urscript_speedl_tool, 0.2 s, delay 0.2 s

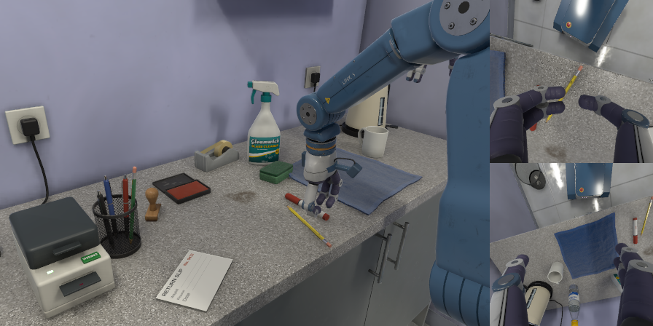R 486 172 956, 0 100 0, -89 0 -46, 126, tips 0 -75 146, 12 74 147, -12 74 147. L 178 428 704, 12 99 6, -60 12 -79, 17, tips 0 18 129, 12 -16 130, -12 -16 130. Camera 506, 1 41 91, 100 -3 0

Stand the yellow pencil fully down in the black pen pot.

speedl(in_tool([0.000, 0.000, 0.000, 0.00, 0.00, 0.00]), a=5) # right
rq_move(0) # right
set_thumb([0.000, 0.000, 0.000]) # right
set_index([0.000, 0.000, 0.000]) # right
set_middle([0.000, 0.000, 0.000]) # right
speedl(in_tool([0.021, 0.010, 0.100, -0.12, -0.02, 0.75]), a=5) # left
rq_move(217) # left
set_thumb([0.000, 0.000, 0.000]) # left
set_index([0.000, 0.000, 0.000]) # left
set_middle([0.000, 0.000, 0.000]) # left
